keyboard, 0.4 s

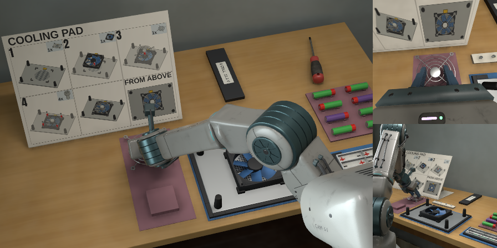R -108 1145 886, -16 76 64, 97 0 24, 44. Base. Camera 1181, -1 77 64, 100 1 0

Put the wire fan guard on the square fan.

> x40
